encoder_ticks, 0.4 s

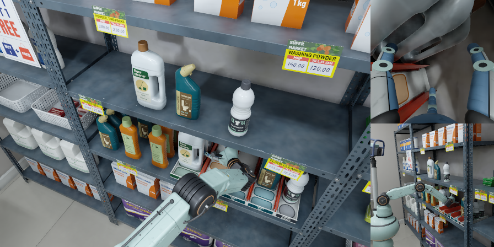R joints 22 66 61 -79 -65 109, 776 -81 131, 73 66 -18, 64 -59 49, 142, tips 0 -82 147, 71 41 146, -71 41 147. Torso joints 313. Base. Camera -69 -287 1071, 66 30 -69, 41 -91 0
2298,2795,2742,1152,1311,3291,142,0,-82,147,71,41,146,-71,41,147,313,0,0,2048

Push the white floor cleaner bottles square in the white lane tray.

2293,2793,2747,1156,1314,3288,142,0,-82,147,71,41,146,-71,41,147,313,0,0,2048
